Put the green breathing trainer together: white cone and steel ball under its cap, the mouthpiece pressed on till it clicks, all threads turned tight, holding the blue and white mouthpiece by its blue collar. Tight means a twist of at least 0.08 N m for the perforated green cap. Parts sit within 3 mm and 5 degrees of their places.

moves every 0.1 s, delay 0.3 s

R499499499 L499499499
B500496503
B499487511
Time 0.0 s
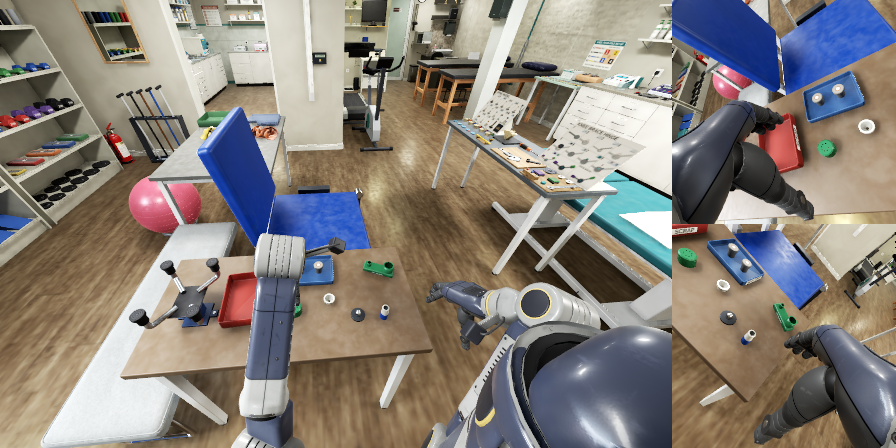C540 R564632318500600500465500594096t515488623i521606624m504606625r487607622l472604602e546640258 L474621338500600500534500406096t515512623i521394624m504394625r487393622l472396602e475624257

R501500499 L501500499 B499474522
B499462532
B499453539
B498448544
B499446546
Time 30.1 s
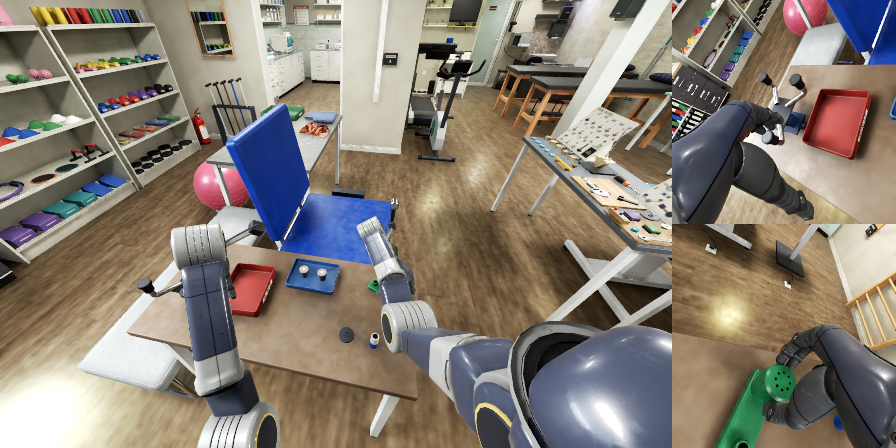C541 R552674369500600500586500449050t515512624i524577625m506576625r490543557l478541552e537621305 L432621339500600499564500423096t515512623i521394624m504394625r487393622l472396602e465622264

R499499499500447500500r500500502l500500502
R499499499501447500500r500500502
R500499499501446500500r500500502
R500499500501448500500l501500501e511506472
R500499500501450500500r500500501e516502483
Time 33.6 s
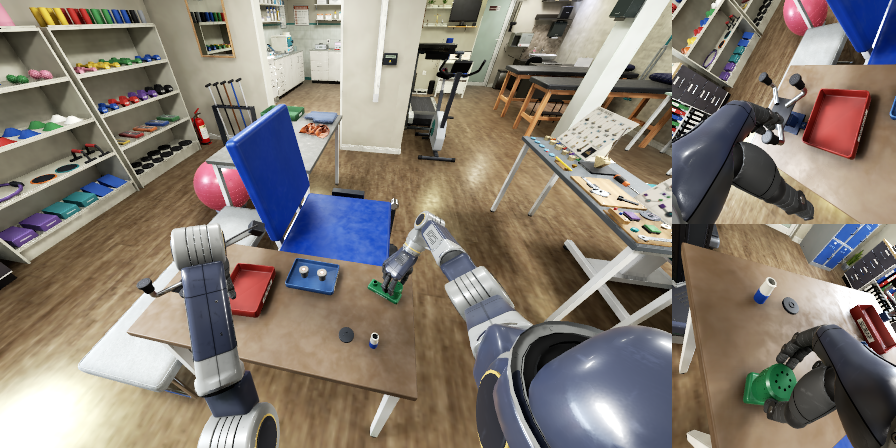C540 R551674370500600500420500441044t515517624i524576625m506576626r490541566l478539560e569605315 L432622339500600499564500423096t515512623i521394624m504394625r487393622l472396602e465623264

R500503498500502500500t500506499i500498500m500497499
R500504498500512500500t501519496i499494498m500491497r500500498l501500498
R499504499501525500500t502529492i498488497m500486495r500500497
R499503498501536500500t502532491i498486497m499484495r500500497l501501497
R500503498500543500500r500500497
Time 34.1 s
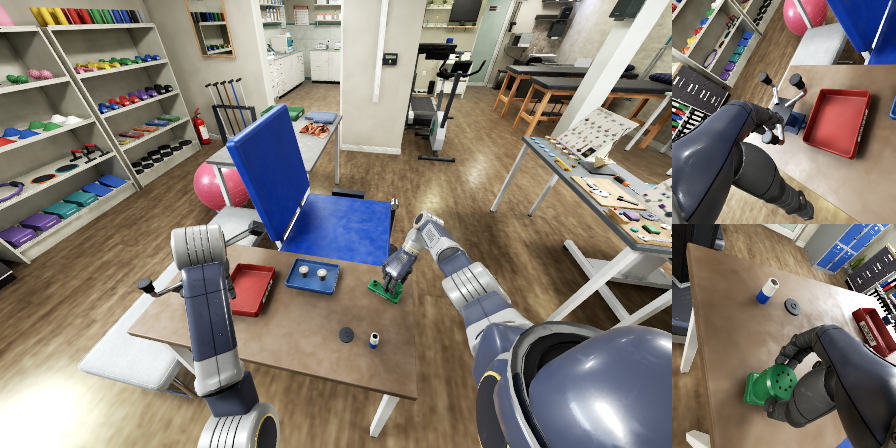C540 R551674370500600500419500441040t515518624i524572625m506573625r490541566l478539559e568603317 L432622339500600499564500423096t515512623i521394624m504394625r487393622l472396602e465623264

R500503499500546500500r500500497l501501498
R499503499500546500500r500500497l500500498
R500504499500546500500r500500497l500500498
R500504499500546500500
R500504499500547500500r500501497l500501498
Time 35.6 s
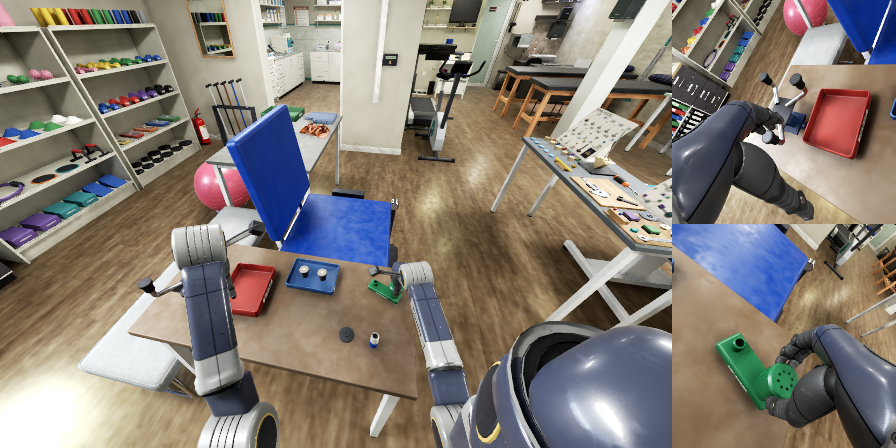C540 R551675371499600500526500596037t515520624i524572625m506573625r490542556l478542551e555638268 L432622340500600499564500423096t515512623i521394624m504394625r487393622l472396602e465623265

R501506497499547500500
R501505497499547500500
R501505497499547500500
R500505496499547500500
R500505496499546500500
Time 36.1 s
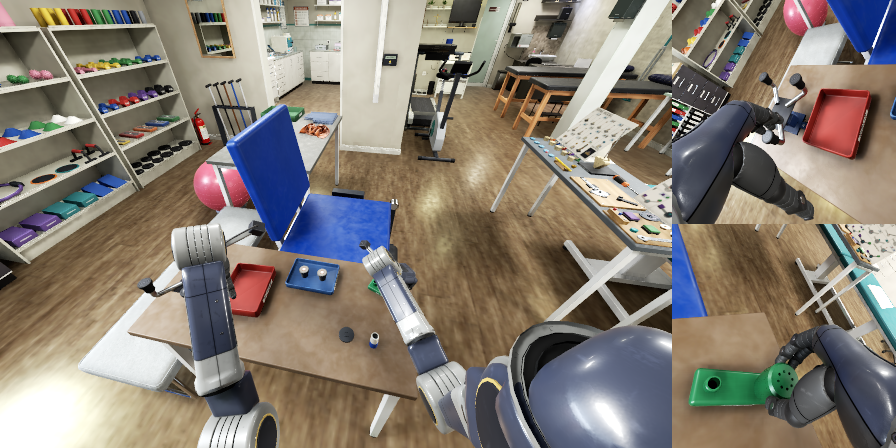C540 R552675371500600501591500542037t515520624i524571625m506572625r490543556l478542550e553635282 L432622340500600500564500423096t515512623i521394624m504394625r487393622l472396602e465623265

R500505497499546501500
R500505496499545501500
R499504496499540500500
R499504496499532500500
R498504497499518501500
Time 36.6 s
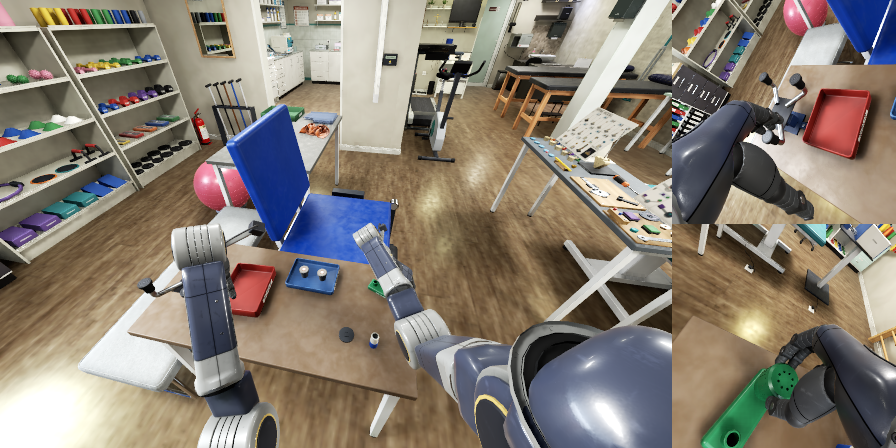C540 R552675371500600501591500458037t515520624i524571625m506572625r490543556l478542550e544623304 L432622340500600500564500423096t515512623i521394624m504394625r487393622l472396602e465623265

hold
hold
hold
R499500498t502523494i498489498m500488497
R499500497t501508499i499496500m500496500
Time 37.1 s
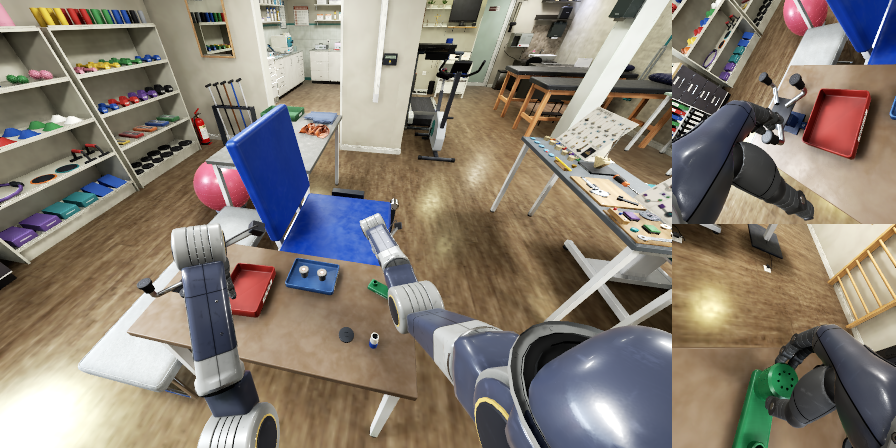C540 R552675371500600500568500427037t515520624i524571625m506572625r490543556l478542550e540613314 L432621339500600500564500423096t515512623i521394624m504394625r487393622l472396602e465623264

Rt500499500i500501500m500501500
R499501497500499500500t500498500i500502500m500502500
R499501497500493500500t500497500i500503500m500503500
R499500498500483500500t500497500i500504500m500504500
R500499498501467500500t499495500i500506500m500505500r500500503l500498504
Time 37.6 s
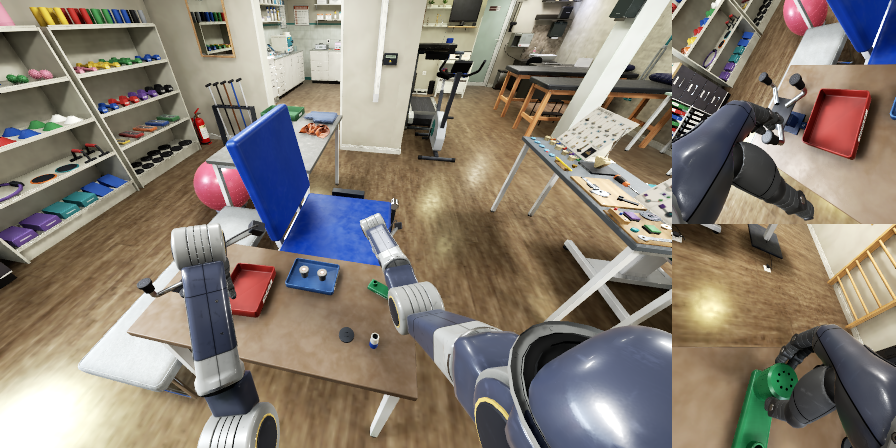C540 R552675370500600500569500427041t515518624i524573625m506574625r490543556l478542550e540613314 L432622339500600499564500423096t515512623i521394624m504394625r487393622l472396602e465623264

R500498498501453500500t500497500i500504500r500499504l500499503
R500498498500447500500r500498507l501498505
R500499498500446500500i500501500r500499504l501499503
R499499498500446500500r499501503
R499499499500446499500r500500502l500500502
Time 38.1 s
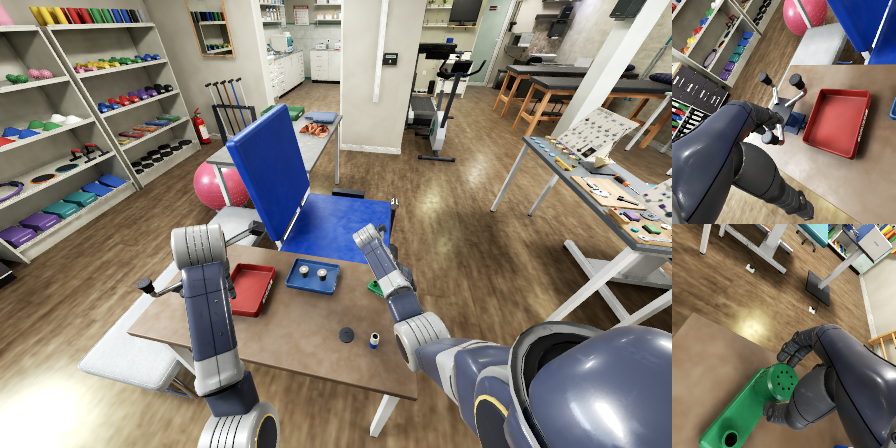C541 R551675370500600500597500477052t515513624i524579625m506580625r490542559l478540554e544624302 L432621339500600499564500423096t515512623i521394624m504394625r487393622l472396602e465623264

R499499499501446500500r500500502
R499499499501447500500t500501500l500500502
R500498499501449500500r500499501e508506469
R500498499501450500500r500499501l501500502e515502480
R500499500501451500500r500499501e522498491
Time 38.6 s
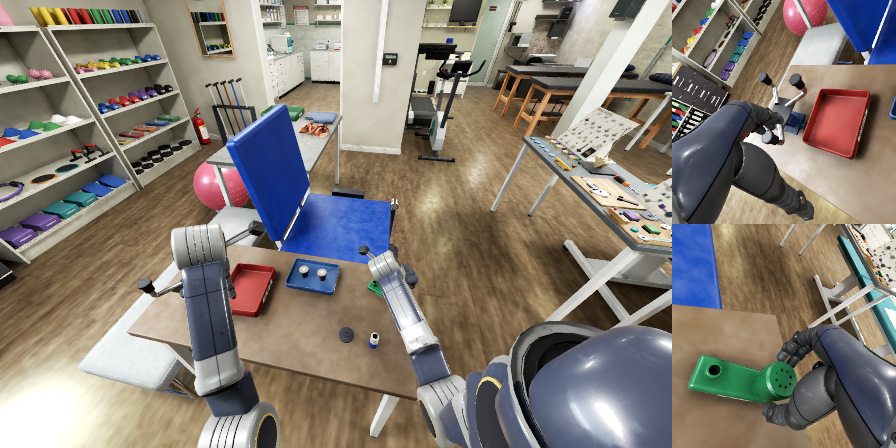C540 R551675370499600499570501572052t515513624i524580625m506580625r490541564l478539558e552636277 L432622339500600499564500423096t515512623i521394624m504394625r487393622l472396602e465623264

R501500499500453500500
R502500499500452500500e527493510
R500500499500450501500
R502499498499449501500
R501499499499447501500
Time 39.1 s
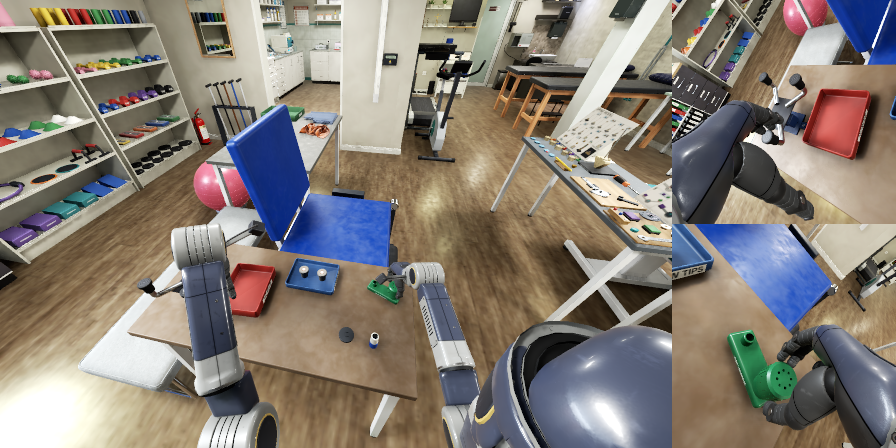C540 R551674370501600500483500599052t515513624i524580625m506580625r490540566l479539560e560637268 L432622339500600499564500423096t515512623i521394624m504394625r487393622l472396602e465623264

R501499499499446501500
R501498499499446501500
R500497499499446501500
R500497500500446501500
R500497500500449501500
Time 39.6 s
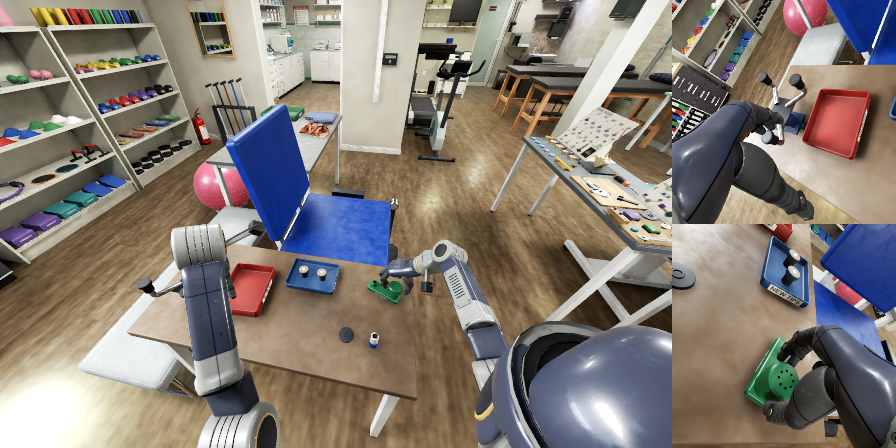C540 R551675369501600500408501539052t515513624i524580625m506580625r490540566l479539560e576627283 L432621339500600499564500423096t515512623i521394624m504394625r487393622l472396602e465622264

R499497499500456500500
R499497499500468500500
R500497498500484500500
R500498498500496500500
hold
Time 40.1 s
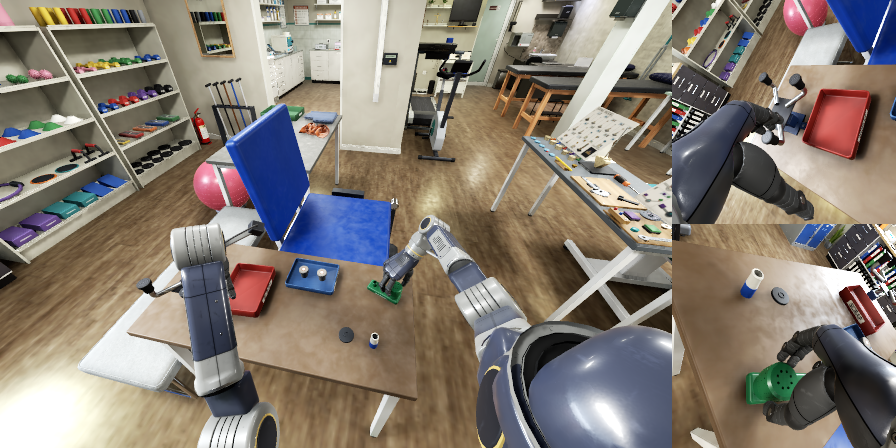C541 R551675369500600500413500451052t515513624i524580625m506580625r490540566l479539560e574608310 L432621339500600499564500423096t515512623i521394624m504394625r487393622l472396602e465623264

hold
R499498499500498500500t500505500i500495500m501495500
R499497499500495500500
R499496498500494500500t500505500i500495500m500495500
Rt500504500i500496500m500495500
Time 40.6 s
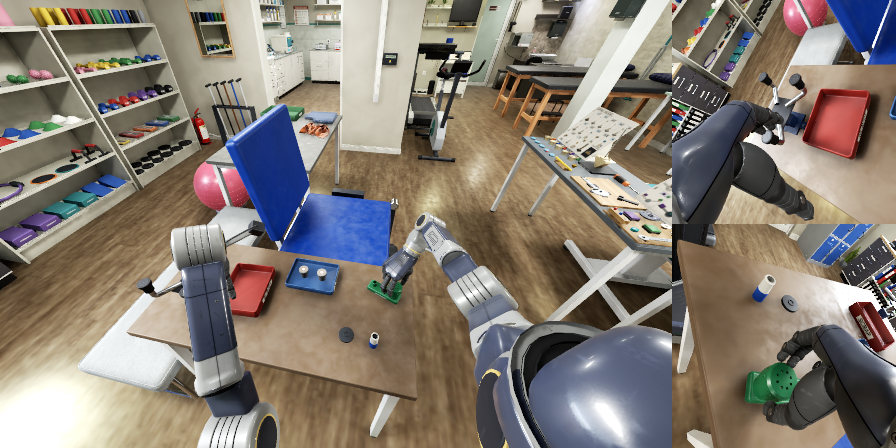C540 R551674370500600500418500443051t515514624i524580625m506580625r490540566l479539560e571605315 L432621339500600499564500423096t515512623i521394624m504394625r487393622l472396602e465623264

R499499498t500499500i500496500m500495500
R499501498t499500500i499500500m500499500
R499504498500505499500t500513498i499496499m500495498r500500499l500500499
R499506498500516499500t502527494i499490498m499490496r500500497l500500497
R500507498500528500500t504535489i499485497m499485495
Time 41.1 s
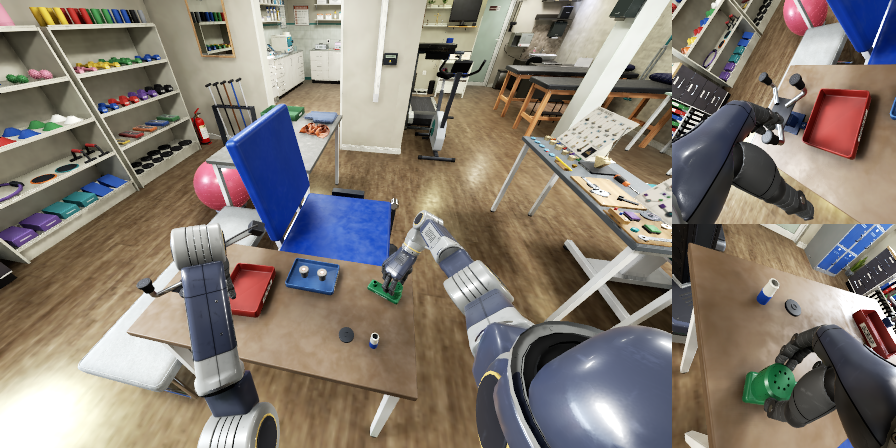C540 R551674370500600500421500438042t515517624i524573625m507573626r490540566l479539560e569603317 L432621339500600499564500423096t515512623i521394624m504394625r487393622l472396602e465623264

R500508497500538500500r500500497l501500497
R499509497500544500500t503534489i498484496m500484495r500500497
R499509497500546500500r500500497l501501498
R499510498500546500500r500500497l500500498
R499510498499546500500
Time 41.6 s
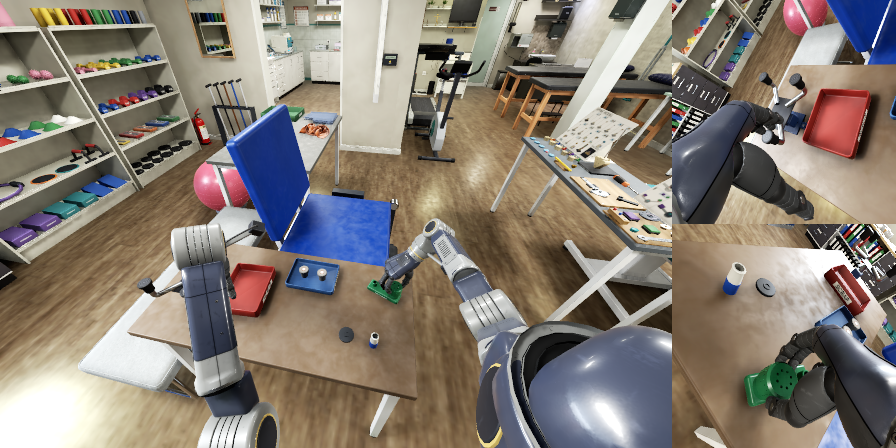C540 R551675371500600500402500481037t515520624i524572625m506573625r490540562l479539556e576612307 L432621339500600500564500423096t515512623i521394624m504394625r487393622l472396602e465623265

R499511498499546500500r500501497l500500498
R499511498499546500500
R499511497499546500500
R499511498499545500500r499501499l500501499
R499511498499545500500
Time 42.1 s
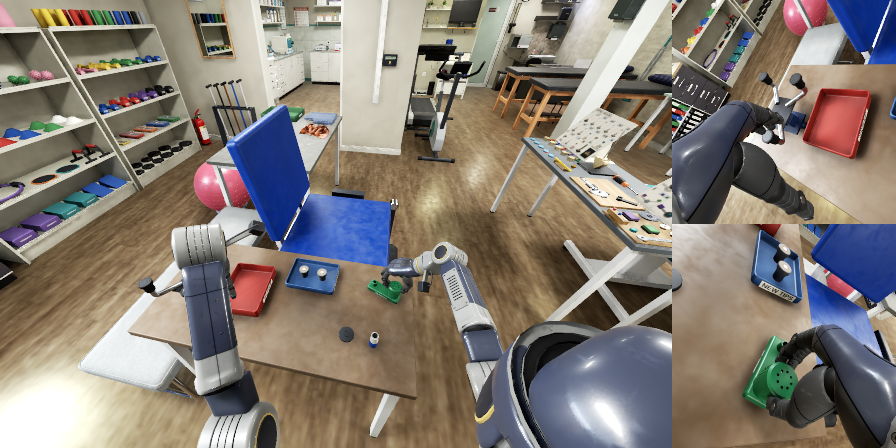C540 R551675371500600501422500562037t514520624i524572625m506572624r490540558l479540553e574629284 L432621340500600500564500423096t515512623i521394624m504394625r487393622l472396602e465623266

R499511497499546500500
R499511497499546500500r500501499l500501499
R499511497499546500500
R499512497499546500500
R499512497499545500500
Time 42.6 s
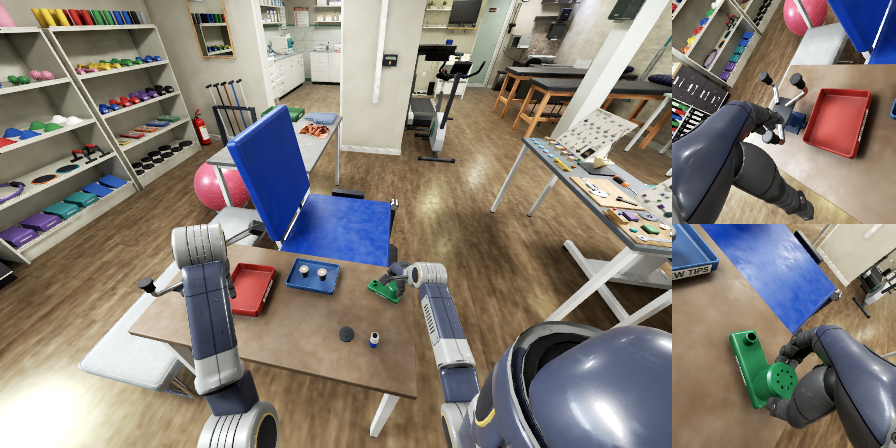C540 R551675371500600501497499600037t513520624i524572625m506573624r490541557l478541552e560637269 L432622340500600500564500423096t515512623i521394624m504394625r487393622l472396602e465623266

R500512497498543500500
R500512498498539500500
R500512497499534500500
R500512497499529500500
R500512497498527500500
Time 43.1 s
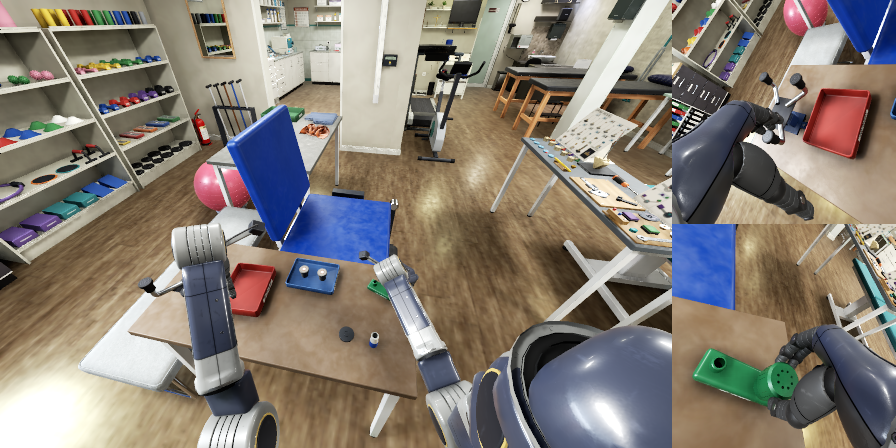C540 R551676372500600501571499570037t512520624i524572624m506573625r490542556l478542551e556637276 L432621340500600500564500423096t515512623i521394624m504394625r487393622l472396602e465623266

R500512497498527501500
R500512497499527501500
R500512497499526500500
R500511497498526500500
R500511497498527501500
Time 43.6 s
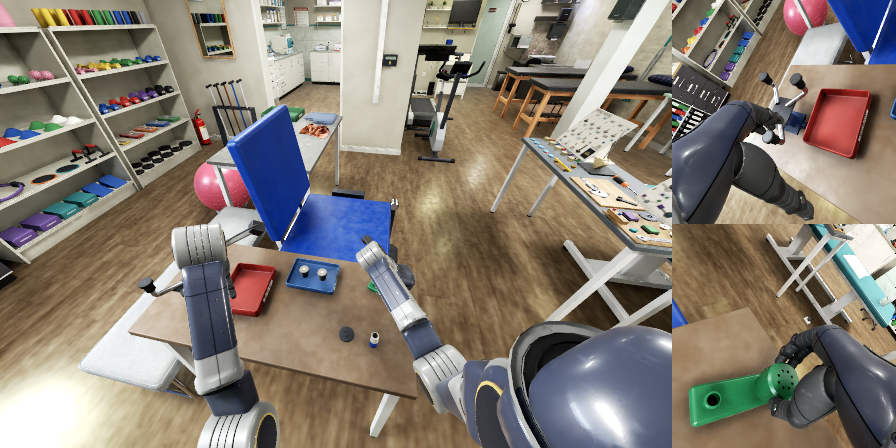C540 R551676372500600501597499523037t511520623i524571624m506573625r490542556l478542551e553632290 L432621340500600500564500423096t515512623i521394624m504394625r487393622l472396602e465623266

R500511497499527501500
R500511496499527501500
R500511496499526501500
R500511497499526501500
R500511496499527501500
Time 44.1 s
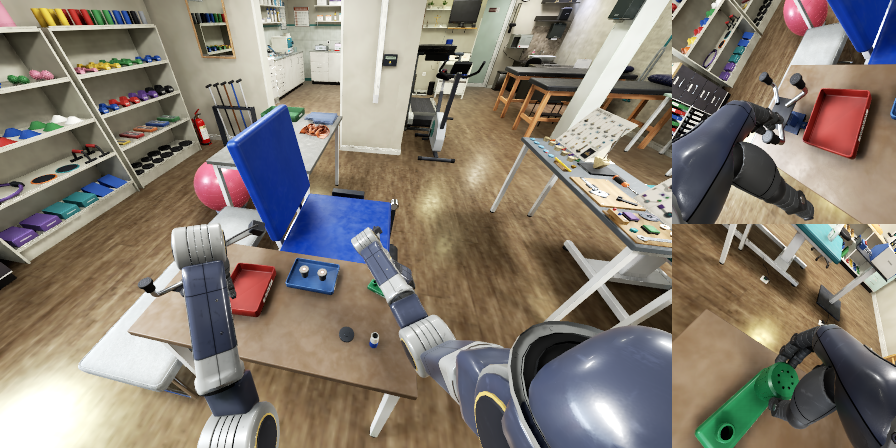C540 R552676371501600501597500474037t511520623i524572624m506573625r490542556l478542551e547625302 L432621340500600500564500423096t515512623i521394624m504394625r487393622l472396602e465623265

R499511496499525501500
R499511495499516501500
hold
R499511495499502501500
hold
